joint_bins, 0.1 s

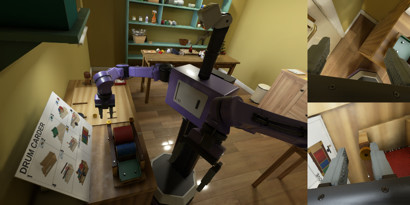R joints 75 52 117 104 33 136 116, 500 -235 141, 0 0 -100, -88 47 0, 39. L joints 152 66 54 121 69 94 23, 490 270 295, 50 1 -87, 3 -100 0, 94. Torso joints 763. Base. Camera 754 355 698, -58 -57 -58, -76 64 13

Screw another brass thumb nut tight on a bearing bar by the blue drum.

131 131 125 127 131 126 112 107 128 128 128 128 128 128 128 255 128 128 128 128
